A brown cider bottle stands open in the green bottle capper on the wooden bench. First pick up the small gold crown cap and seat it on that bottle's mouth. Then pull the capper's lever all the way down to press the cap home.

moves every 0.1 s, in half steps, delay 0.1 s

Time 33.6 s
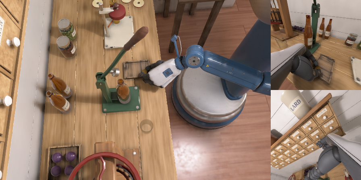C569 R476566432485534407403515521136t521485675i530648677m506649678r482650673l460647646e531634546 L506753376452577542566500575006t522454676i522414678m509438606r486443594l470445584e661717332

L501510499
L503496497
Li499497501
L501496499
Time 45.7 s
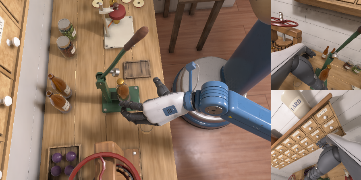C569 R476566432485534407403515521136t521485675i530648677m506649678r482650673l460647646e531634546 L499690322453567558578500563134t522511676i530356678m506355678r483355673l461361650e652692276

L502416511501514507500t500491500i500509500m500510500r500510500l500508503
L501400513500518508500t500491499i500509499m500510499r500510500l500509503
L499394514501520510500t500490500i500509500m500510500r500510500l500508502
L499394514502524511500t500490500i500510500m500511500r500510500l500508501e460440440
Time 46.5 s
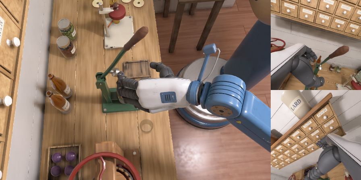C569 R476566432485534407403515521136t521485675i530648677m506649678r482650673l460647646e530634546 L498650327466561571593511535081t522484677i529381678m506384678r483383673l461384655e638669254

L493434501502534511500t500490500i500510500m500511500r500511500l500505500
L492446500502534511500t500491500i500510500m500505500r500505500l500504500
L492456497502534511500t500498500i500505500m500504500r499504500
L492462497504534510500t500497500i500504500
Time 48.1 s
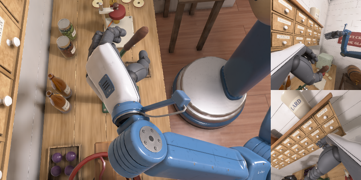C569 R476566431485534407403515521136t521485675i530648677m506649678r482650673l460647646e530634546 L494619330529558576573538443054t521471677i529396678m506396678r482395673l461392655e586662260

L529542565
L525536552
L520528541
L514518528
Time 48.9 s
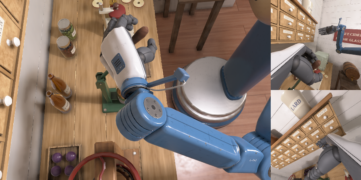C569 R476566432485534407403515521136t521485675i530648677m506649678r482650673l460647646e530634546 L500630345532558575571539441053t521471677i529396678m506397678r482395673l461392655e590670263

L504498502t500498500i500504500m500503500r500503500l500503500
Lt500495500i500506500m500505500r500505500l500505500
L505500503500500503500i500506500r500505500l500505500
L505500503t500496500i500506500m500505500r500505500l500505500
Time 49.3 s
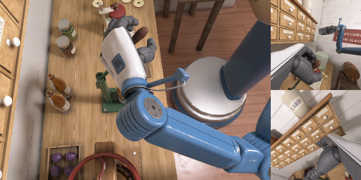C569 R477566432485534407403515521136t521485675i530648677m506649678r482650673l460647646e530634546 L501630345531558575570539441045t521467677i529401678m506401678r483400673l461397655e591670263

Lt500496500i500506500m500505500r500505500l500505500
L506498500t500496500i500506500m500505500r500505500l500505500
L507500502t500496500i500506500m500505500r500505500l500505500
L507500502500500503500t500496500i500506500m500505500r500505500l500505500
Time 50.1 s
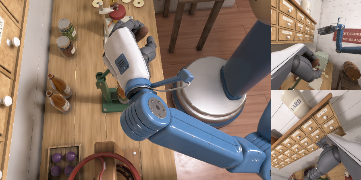C569 R476566432485534407403515521136t521485675i530648677m506649678r482650673l460647646e531634546 L503631345529559575569542441020t522457677i529417679m506413678r482411673l460409655e594671263

L548530506499500520500t500495500i500507499m500505500r500500499l500505500e551524500
L565546507498500528500t500495500i500506500m500505500l501500500
L575558506498502534500t500495500i501500500m500505500
L572566506498502534500t500495500m500505500
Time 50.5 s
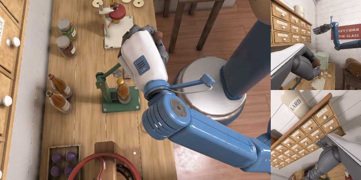C569 R477566432485534407403515521136t521485675i530648677m506649678r482650673l460647646e531634546 L514641346516565574560554441009t522451677i530422679m506420678r482411672l461411655e610679264

L566570505498502534500t500495500i500500499m500505500
L560576508498504534500t500495500m500505500
L555580507497504535500t500495500m500504500
L551584506495504534500t499495500
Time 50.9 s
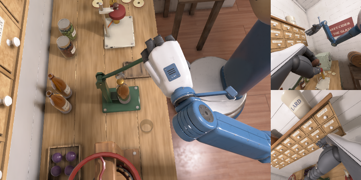C569 R477566432485534407403515521136t521485675i530648677m506649678r482650673l460647646e531634546 L526657347497568573544567440000t522445677i530421678m506426678r482411672l461411655e630693275

L545586505495504534500t499495500
L538588504498504534500t500496498i500504499m500502499
L532588503497504532500t502488495i499509497m500504498r500501500l500501500
L524584503497502530500t503480491i499514495m500506497r500502499
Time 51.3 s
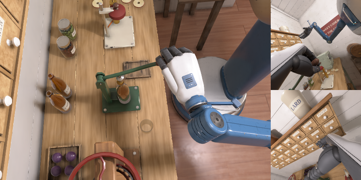C569 R477566432485534407403515521136t521485675i530648677m506649678r482650673l460647646e531634546 L533676347480566572525575438000t522440676i530421678m506427678r482411672l461410655e647704292

L518576502497502527500t502481492i499514495m500506497l500502500
L511562501496502522500r500502499l500503499
L508550500496502517500i499513495
L504540499498502513500
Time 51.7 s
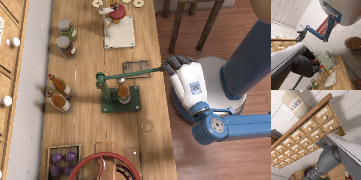C569 R477566432485534407403515521136t521485675i530648677m506649678r482650673l460647646e531634546 L535689348468563571511577437000t522438674i530423678m505429677r482412672l461411655e655709303

L504534499498502510500r500501500
L501530499500500508500
L501526499500500508500t502484494
L501526499498500507500r500502500l501502500
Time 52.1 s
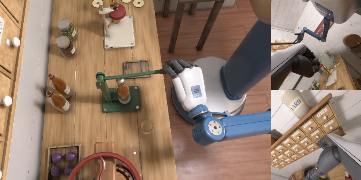C569 R477566432485534407403515521136t521485675i530648677m506649678r482650673l460647646e531634546 L535695348462560571503577436000t522436674i530422678m505429677r482412672l460410655e657710308

L500530497498500504500t502487495i498515495
L500532494500502503500t502485494i499514495l502502500
L499530493501502501500r500501500l502503499
L498526489503500503500i499515495r500501500
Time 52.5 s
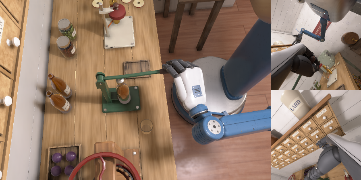C569 R477566433485533407403515521136t521485675i530648677m506649678r482650673l460647646e531634546 L535699349460560569499575434000t522434673i531420678m505429677r482414672l459404656e657711310

L499524487r500501500l502504499
L499524487504500502500r500501500l502504499
R503498495 L499524487r500501500l502504499
R500498494 Lt501489495i499517494m501504498l502503499
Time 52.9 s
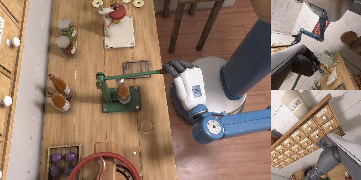C569 R477566433485533407403515521136t521485675i530648677m506649678r482650673l460647646e530634546 L535700349459560568499575433000t523431673i530417679m505429677r482416672l459402655e657711310

Lt500497499i499514496m501502499l502502500
Lt499505502i499510498m501500500r500499501l501502500
Lt499510503i499507499m500499501l501501500
hold
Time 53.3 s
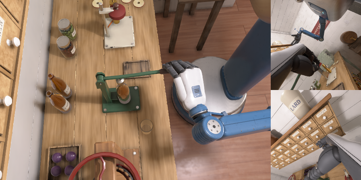C569 R477566433485533407403515521136t521485675i530648677m506649678r482650673l460647646e530634546 L535700349459561568499574433000t523434674i531413680m506428677r482415673l460400656e658711309

L498520489
Lt500495498i499517495m500502498r500502499l501502500
L499520490t501484494i498522494m500505497r500503499
R502498493 L498526489507500507500t502480492i498524493m500506497
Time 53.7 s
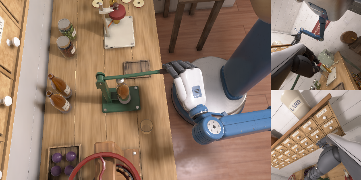C569 R477566433485533407403515521136t521485675i530648677m506649678r482650673l460647646e530634546 L535700349459561568499574433000t523435674i530414679m506428677r482416672l460399656e658711309

L498532489506502510500t501485494l501502499
L498534489507502507500t499498499i499518495m501503499
Lt499506502i499511497m501500500r500499500
Lt498512504i500507498m500499501r500499501
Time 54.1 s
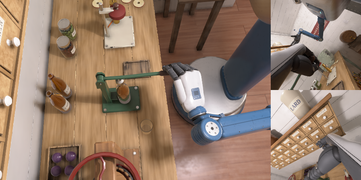C569 R476566432485533407403515521136t521484675i530648677m506649678r482650673l460647646e530634546 L535704349457559568497575434000t524430672i530416679m506429677r482417672l461400655e658712312

Lr500499501
hold
Lt499499499i499510497m500501499r500501500l500501500
L500500492504500499500t500488495i498515496m500504498r500502499
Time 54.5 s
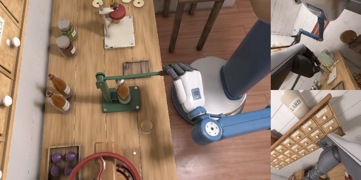C569 R477566432485533407403515521136t521484675i530648677m506649678r482650673l460647646e531634546 L535704349457558569496575434000t522440675i531416679m506428678r482416673l461400655e658712312

L502482490506500492500t502480492i498519494m501506497r500503499
L502458490505502485500r500503499
L501430489506502476500t500494498i499512496m500503499r500501500l500501500
L498414489507502469500t499502501i499508498m500501500r500499500
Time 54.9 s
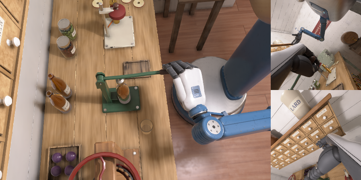C569 R477566433485533407403515521136t521484675i530648677m506649678r482650673l460647646e531634546 L536696349463563569505575434000t523433673i530419679m506429677r482419672l461401655e657710307

L492408488508500466500t498509502i500504499m500499500r500499501
L488408489508500466500m500499500
L482408489509500465500r500499500
L477410489509500465500r500501500
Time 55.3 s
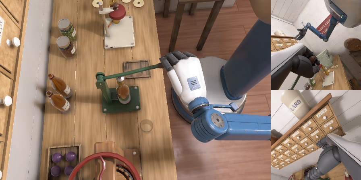C569 R476566432485533407403515521136t521484675i530648677m506649678r482650673l460647646e531634546 L534677349480569570524573435000t521441675i531418679m506428677r482418673l461400655e647704291

L471412488508500466500t501491498i499510497m500502499
L467412490508498466500t502482494i498515495m500505498r500502499l500501500
L461414489509498465500t502480493i498517494m501506497r500503499l500502500
L457418488510498467500t501488496i498513496m501504498
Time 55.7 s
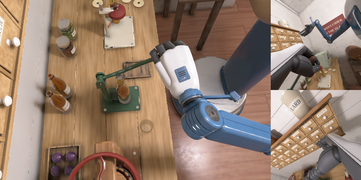C569 R476566432485533407403515521136t521484675i530648677m506649678r482650673l460647646e531634546 L527660348498570571541565436000t522434673i531420678m506429677r482420672l460401655e630693275

L450422486509496468500t500497499i499508497m500502499r500500501
L447424486508496466500t499505501i499504499m499500500
L443428484508496466500t498508502i500503499m500499500
L441434485507496469500l500501500
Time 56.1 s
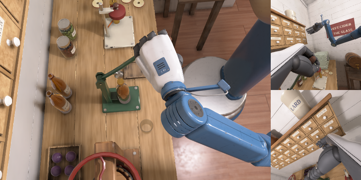C569 R476566432485534407403515521136t521484675i530648677m506649678r482650673l460647646e531634546 L517644347516567572556554437000t522437674i531419679m505429677r482419673l461401655e611681265

L444442485507494472500
L451452487507494475500t500497499i499507498m500501500r500502499
L461464486505494479500t501487495i498512496m500504498r500503499
L471472488504494486500t502479492i498516494m500506497r500504499
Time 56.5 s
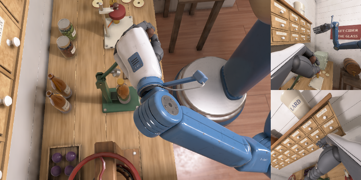C569 R476566432485534407403515521136t521484675i530648677m506649678r482650673l460647646e531634546 L507635347528562573565544438000t522438674i531420678m506428677r482420673l461401655e597672263

L484484488
Lt500493498i499510497m500503499r500502499
L502496490t499501500i500505498m500501499
L502496490503496500500t499508502i500502500m500499501r500502499
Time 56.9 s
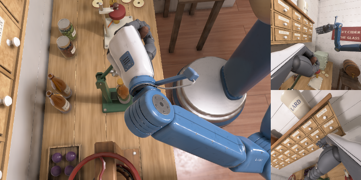C569 R477566432485533407403515521136t521484675i530648677m506649678r482650673l460647646e531634546 L505633347529561574567542439000t522435673i530420678m505428677r482420673l460402655e595671263

Lt499508502i500502500r500501500
L499494490t499515503i500494501m500490502r500494500l500497500
L501494489t499526502i500486500m500479501r499483500l500493500
L501494489t500531501i501475499m500473501r499479500l500489500
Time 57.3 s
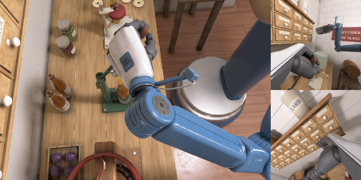C569 R476566432485534407403515521136t521484675i530648677m506649678r482650673l460647646e531634546 L504633346528560574567543440015t521452677i531413679m505418679r482412673l460399655e595671262

L502494493i499478499m501482499r500484500l501491500
L501494499i499487499m500485499r501487499
L501494501t501503500i499497500r501493499
L501494501m500494500l500499500
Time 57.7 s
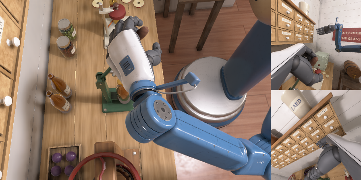C569 R477566431485534407403515521136t521484675i530648677m506649678r482650673l460647646e531634546 L504632344528560575568543441060t521474677i530392678m505394678r482392673l461390655e596671262

R503498503 L501494499
L502492496
L499488490
L496478477
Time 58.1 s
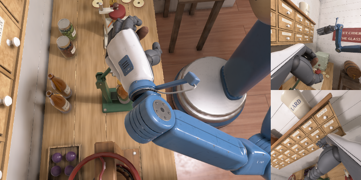C569 R476566432485534407403515521136t521484675i530648677m506649678r482650673l460647646e531634546 L503631343528560575568543441061t521475677i530393678m506393678r482392672l461389655e595670262

L492468464
L490458450
L492450443
L496450445
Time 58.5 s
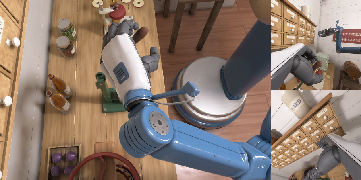C569 R476566431485534407403515521136t521484675i530648677m506649678r482650673l460647646e531634546 L501623333528560575568543441061t521474677i530393678m506393678r482392672l461389655e592664259

L503454452
L505464463
R504498504 L506472473
L505486488
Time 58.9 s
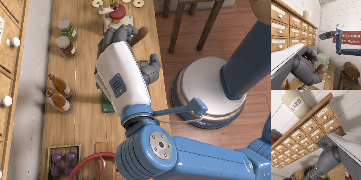C569 R477566431485534407403515521136t521484675i530648677m506649678r482650673l460647646e531634546 L501615323528560575568543441061t521474677i530393678m506393678r482392672l461389655e590659257

L504494499
hold
hold
hold
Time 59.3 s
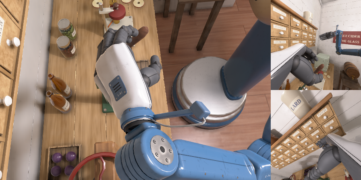C569 R476566432485534407403515521136t521484675i530648677m506649678r482650673l460647646e531634546 L501615323528560575568543441061t521474677i530393678m506393678r482392672l461389655e590659257

hold
hold
hold
hold
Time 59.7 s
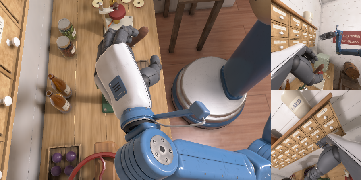C569 R477566431485534407403515521136t521484675i530648677m506649678r482650673l460647646e531634546 L501615323528560575568543441061t521474677i530393678m506393678r482392672l461389655e590659257

done
